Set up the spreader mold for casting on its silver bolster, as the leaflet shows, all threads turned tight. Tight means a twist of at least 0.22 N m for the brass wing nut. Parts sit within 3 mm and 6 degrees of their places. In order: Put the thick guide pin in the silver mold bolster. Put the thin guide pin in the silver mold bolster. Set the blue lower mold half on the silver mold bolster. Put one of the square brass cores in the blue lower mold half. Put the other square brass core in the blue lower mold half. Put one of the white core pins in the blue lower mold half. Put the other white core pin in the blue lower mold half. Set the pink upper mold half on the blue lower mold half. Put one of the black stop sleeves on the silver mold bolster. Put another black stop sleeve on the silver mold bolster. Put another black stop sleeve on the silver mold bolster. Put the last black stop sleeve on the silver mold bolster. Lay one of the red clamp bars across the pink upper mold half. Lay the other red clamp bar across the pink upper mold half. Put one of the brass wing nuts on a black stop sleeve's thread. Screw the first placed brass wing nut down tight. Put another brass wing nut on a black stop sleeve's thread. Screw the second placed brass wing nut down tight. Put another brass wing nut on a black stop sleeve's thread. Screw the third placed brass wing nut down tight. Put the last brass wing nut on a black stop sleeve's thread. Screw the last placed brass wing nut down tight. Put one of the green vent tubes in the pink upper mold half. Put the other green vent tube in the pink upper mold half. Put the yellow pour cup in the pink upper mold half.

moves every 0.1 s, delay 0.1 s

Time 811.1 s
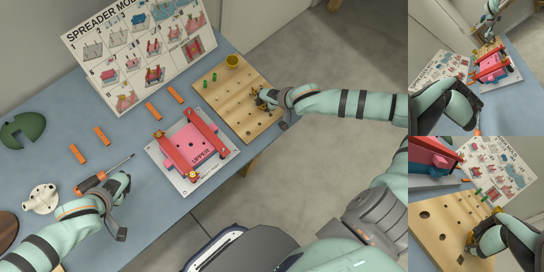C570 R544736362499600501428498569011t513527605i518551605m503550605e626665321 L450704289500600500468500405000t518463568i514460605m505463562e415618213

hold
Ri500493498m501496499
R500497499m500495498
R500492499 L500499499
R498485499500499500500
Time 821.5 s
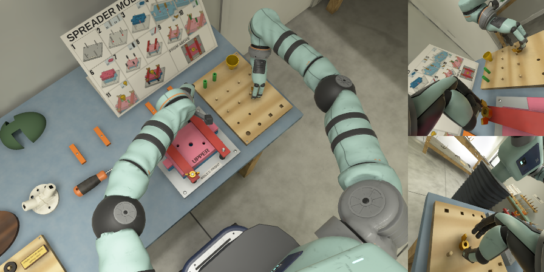C570 R539730375500600497489497401033t512517604i517562605m503562605e575672339 L489716353500600499492499400000t518463568i514459605m505463562e462646265

L505498480
L496498479
R500497497 L488498482i500502500
L483498488i500506498
L481499497i500507498
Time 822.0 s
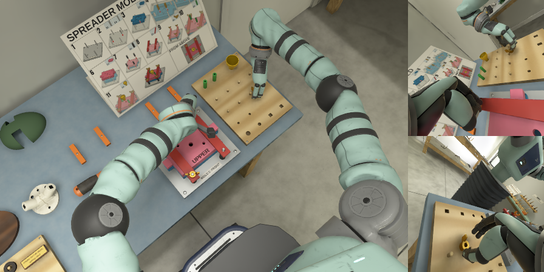C570 R540730375500600497489497401033t512517604i517562605m503562605e575672339 L487716345500600500492500400000t518463568i514457605m505463562e455639262

L482499506
L487499513
L495499516i500499500
L504499516
L511499513i499497501
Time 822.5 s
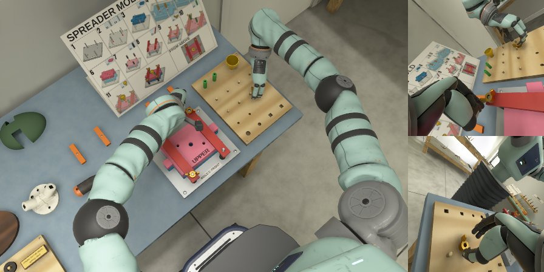C570 R539730375500600497489497401033t512517604i517562605m503562605e575672339 L482716352500600499492499400000t518463568i515464603m505463562e457646263

L517499506i499494502
L519499499
L518499491i499495502
L514499484i499495502e499484500
L506498480i499497501e493481498
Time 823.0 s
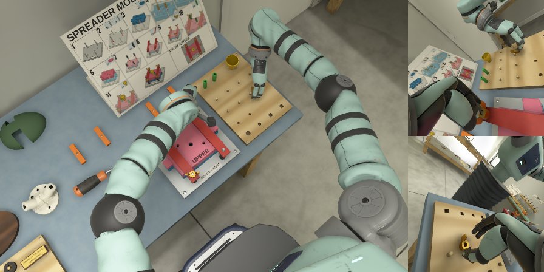C570 R539730375500600497489497401033t512517604i517562605m503562605e575672339 L490717351500600499492499400000t518463568i513454606m505463562e462644265

L498498479i500502500
L490498482i501505499
L483499488i501507498
L479498497i501507498
L480498504i500506498
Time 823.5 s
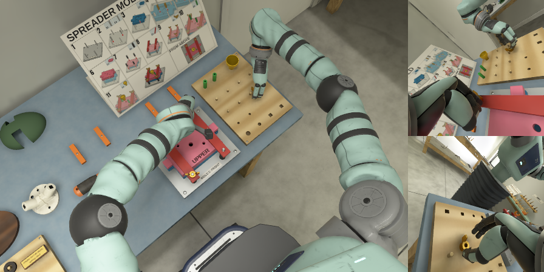C570 R540730375500600497489497401033t512517604i517562605m503562605e575672339 L485717345500600500492500400000t518463568i514458605m505463562e454639262

L487499512i501505498
L494499517i501504499
L503499516i500503499
L511499513
L517499507
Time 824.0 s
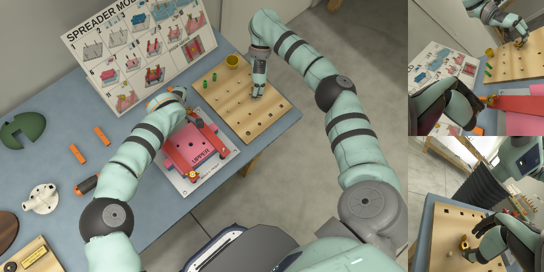C570 R539730375500600497489497401033t512517604i517562605m503562605e575672339 L483717353500600499492499400000t518463568i516466602m505463562e460647264

L520499499i499498501
L519498491i499497501
L516498485e500485500
L510499481i499493502
L505500479i499494502
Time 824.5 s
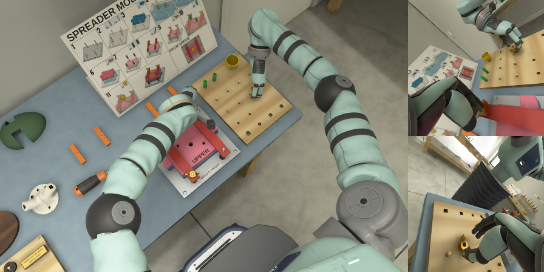C570 R539730375500600497489497401033t512517604i517562605m503562605e575672339 L489716350500600500492500400000t518463568i514459605m505463562e460641264

L498501481
L491501485i500502499
L484502492i501507498
L481502501i500505499
L486500510i500503499
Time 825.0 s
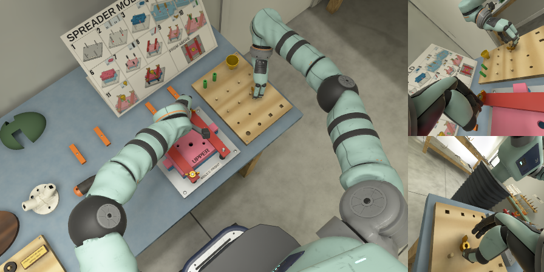C570 R540730375500600497489497401033t512517604i517562605m503562605e576673339 L484717346500600500492500400000t518463568i514459605m505463562e454640262

L493499516i500501500
L504499516
L511498513
L517498506i500498501
L519498500
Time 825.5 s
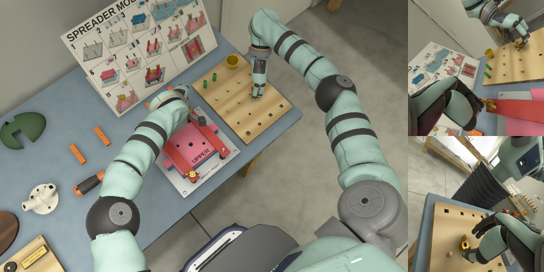C570 R539730375500600497489497401033t512517604i517562605m503562605e575673339 L485717354500600499492499400000t518463568i515461604m505463562e461648265

R500498498 L517498492i500498501
L514498485e501484501
L507498480e494481498
L499498479e490483496
L491498482i500504499
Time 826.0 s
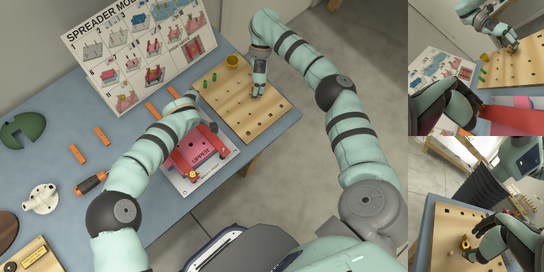C570 R539730375500600497489497401033t512517604i517562605m503562605e575672339 L490717348500600500492500400000t518463568i514456606m505463562e460639264

L485498487501500500500
L486500493506500500500i500504499
L490501498512500499500i500503499e487503495
L492501501514500499500i500502499e478519492
L492501504513500499500
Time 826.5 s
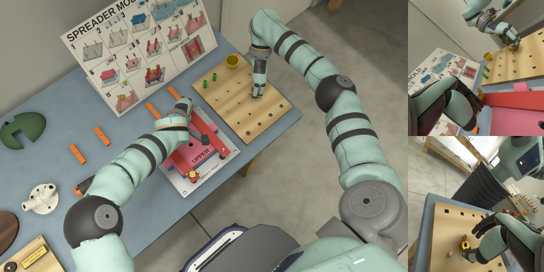C570 R539730375500600497489497401033t512517604i517562605m503562605e575672339 L485718346501599514492514401000t518463568i515463604m505463562e451639261

L492501508511500499500
L494501510507500499500i499497501
L497501507i499495502
L499500502502500500500
Li499494502
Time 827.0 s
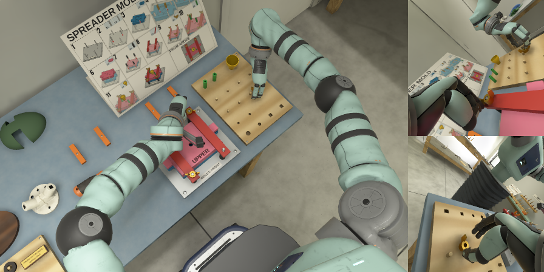C570 R539730375500600497489497401033t512517604i517562605m503562605e575672339 L483718350502597525492525404000t518463568i515464603m505463562e448647259

hold
Li499494502
hold
L500500501i498494502
L501500504i498494502
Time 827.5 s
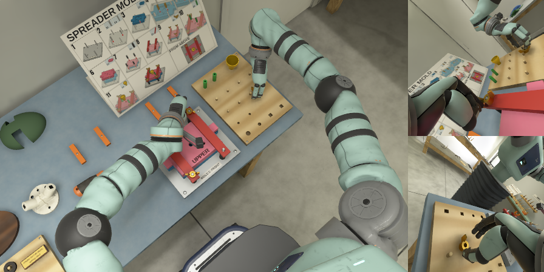C570 R539730375500600497489497401033t512517604i517562605m503562605e575672339 L483718350502597526492526404000t518463568i515461604m505463562e448647259

L502500507
L505500509i499494502
L508500510i499495501
L510499508i499496501
L507498503i499499500
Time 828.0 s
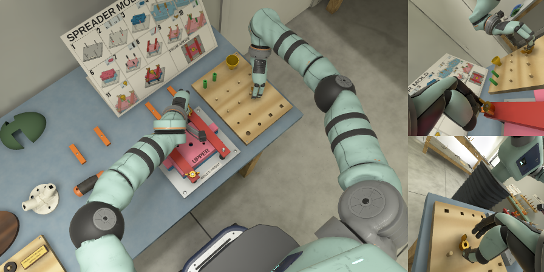C570 R539730375500600497489497401033t512517604i517562605m503562605e575672339 L486719355502597525492525404000t518463568i514455606m505463562e455648262

Li500503500
hold
Li501504499
Li501503499
hold
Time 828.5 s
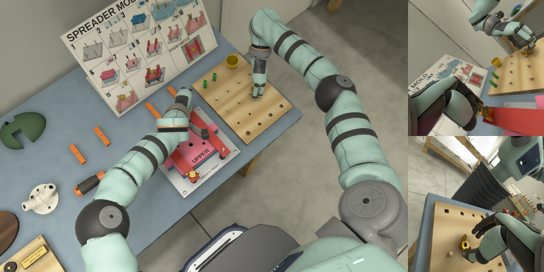C570 R539730375500600497489497401033t512517604i517562605m503562605e575672339 L486719356502597525492526404000t518463568i514458605m505463562e455648262

L500495498i500503499
L500489497i500502499
L499485494497500500500
L498484490494500500500e508472503
L497487486491500501500i500502500e510471503
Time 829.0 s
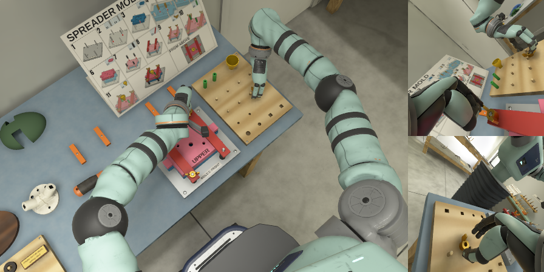C570 R539730375500600497489497401033t512517604i517562605m503562605e575672339 L486714355502598521492521403000t518463568i515461604m505463562e456641263

L495492483487499502500e505483501
L496495483486499501500i500499500
L496496485487500501500i500499500
L498497489491501501500
hold
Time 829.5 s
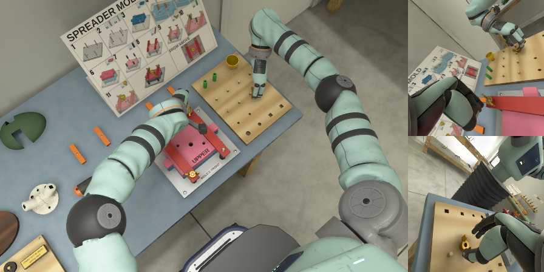C570 R539730375500600497489497401033t512517604i517562605m503562605e575672339 L484712347500600500492500400000t518463568i515460604m505463562e456635262

hold
hold
L499498502
L497498506
L497499508501499499500
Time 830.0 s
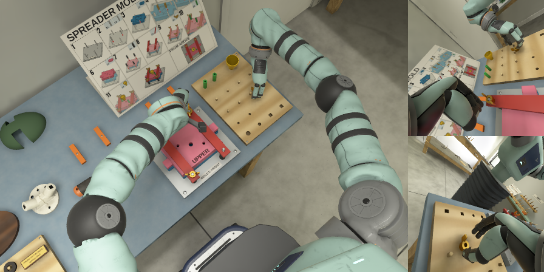C570 R539730375500600497489497401033t512517604i517562605m503562605e575672339 L483712349500600499492499400000t518463568i515460604m505463562e456637263

L498500507
L499505503
L500509500
L500509498
L500506498502500500500
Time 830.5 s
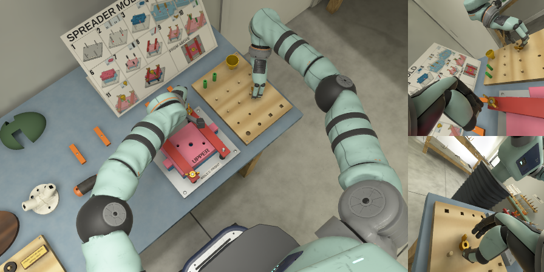C570 R539730375500600497489497401033t512517604i517562605m503562605e575672339 L483716351500600500492500400000t518463568i515460604m505463562e458643263

L500503498508500500500
L499502498513500500500
L500503496515500499500
L503503496514500498500
L505501501510500498500
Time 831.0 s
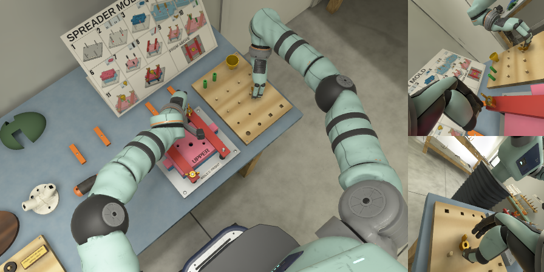C570 R539730375500600497489497401033t512517604i517562605m503562605e575672339 L483718352502598521492521402000t518463568i515460604m505463562e453642262

L506499506506500499500
L510499506
L512498503
L508498501i499497501
L503498499
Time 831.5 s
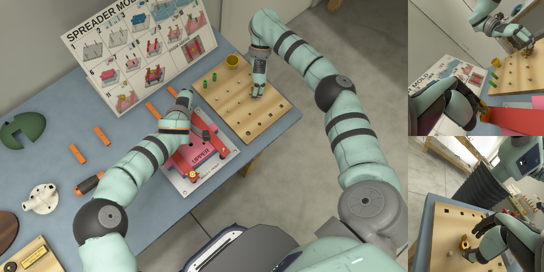C570 R539730375500600497489497401033t512517604i517562605m503562605e575672339 L487718355502597525493526404000t518463568i514459604m505463562e455646263

Li499497501
hold
L500496498
L500491498i500499500
L499487497499500500500
L497486496495500501500
